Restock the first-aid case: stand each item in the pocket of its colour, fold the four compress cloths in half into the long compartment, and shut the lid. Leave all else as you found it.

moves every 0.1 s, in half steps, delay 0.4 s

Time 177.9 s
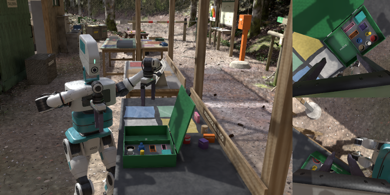C519 R428677618500600500450500587051e357629600 L504652666500600500449500414128e519604737

B500500484
R502500500 L502500502
hold
hold
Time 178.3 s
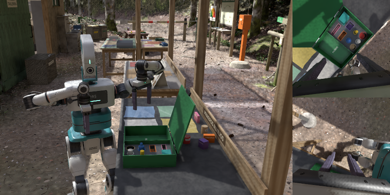C519 R411677614500600500465500594051e339629608 L494652649500600500436500423128e521604716

R500500500 L500500500
hold
hold
L513530520500486500500
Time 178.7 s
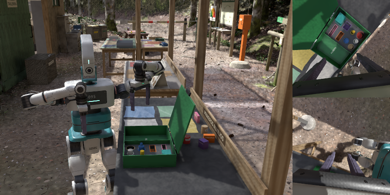C519 R408677614500600500468500595051e336629610 L492652647500600500434500425128e521604713

L525560543500472500500
L532572552500468500500
L530570550500468500500e537568547
L530570550500468500500
L530570550500468500500
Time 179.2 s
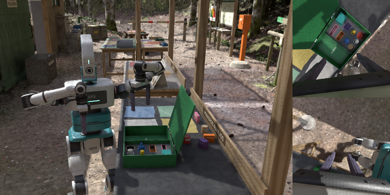C519 R408677614500600500468500595051e336629610 L493655649501600500437500422128e523606715

L530570550502468500500e524582549
L530568550502468500500
L533564554502468500500
L534554561500468500490
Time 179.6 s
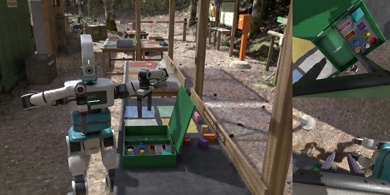C519 R408677614500600500468500595051e336629610 L500671660501600500458500409128e531621726

L534540571500470500500
L536524575500472500482e479586565
L531514566502476500500e475550565
L527508557502480500500e472518558
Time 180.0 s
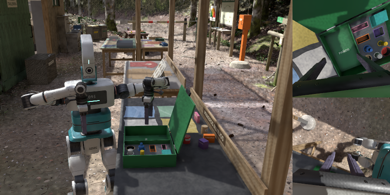C519 R408677614500600500468500595051e336629610 L507685671500600500482500402128e534639738

L526506551502484498492e472506556
L528508560502480498500e464506565
L534510573502474498492e452510577
L537512581500472500500e437502583
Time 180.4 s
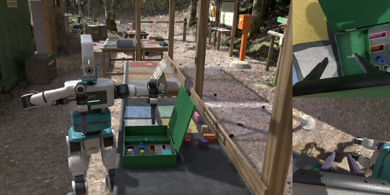C519 R408677614500600500468500595051e336629610 L514692686499600499503499400110e530657753

L539512582500472500494e431490580
L549510567500472502500e440476567
L561510549495470503496e454466545
L573506525491470507500e473458528
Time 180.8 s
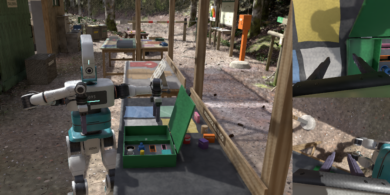C519 R408677614500600500468500595051e336629610 L521694700500600500520500402094e522660768

Re500500500 L583502504486472508496e492448509
L588502493484472509500e512462490
L591502489482470509496
L590502487482472509500
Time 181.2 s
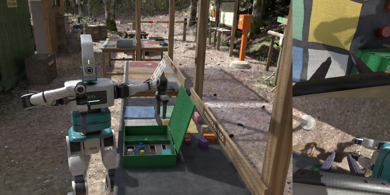C519 R408677614500600500468500595051e336629610 L532696715498600497541499409084e509655782

L590500485485472507496
L588500483485472507500
L583502480484472509500
L565506465486476510500
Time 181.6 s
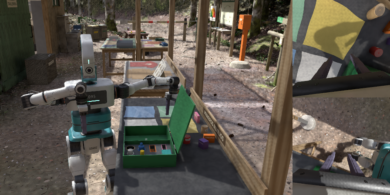C519 R408677614500600500468500595051e336629610 L551697715492599485560493421076e510648781

L539510448490482508500e533512461
L517512436495488507500
L506510432495492507500
L499512433497494508500
